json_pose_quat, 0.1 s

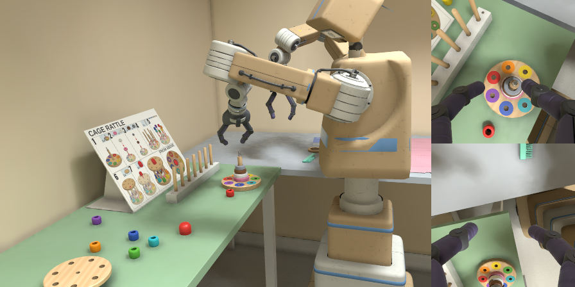R 326 -332 201, 0 0 -100, -97 26 0, 60, tips 0 -38 146, 0 38 146. L 424 -35 168, 28 -47 -84, -86 -51 0, 43, tips 0 30 146, 0 -30 146. Base. Camera -51 1206 495, 39 -89 -24, -92 -39 -7
{"right": {"position": [0.326, -0.332, 0.201], "rotation": [0.001, 0.608, -0.794, 0.000], "gripper": 0.060, "thumb": [0.000, -0.038, 0.146], "index": [0.000, 0.038, 0.146]}, "left": {"position": [0.424, -0.035, 0.168], "rotation": [0.139, 0.834, -0.473, 0.249], "gripper": 0.043, "thumb": [0.000, 0.030, 0.146], "index": [0.000, -0.030, 0.146]}, "base": [0.000, 0.000, 0.000]}

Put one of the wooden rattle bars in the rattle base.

{"right": {"position": [0.326, -0.331, 0.201], "thumb": [0.000, -0.039, 0.146]}, "left": {"position": [0.453, 0.004, 0.190], "rotation": [0.143, 0.843, -0.439, 0.276], "gripper": 0.033, "thumb": [0.000, 0.025, 0.146], "index": [0.000, -0.025, 0.146]}}
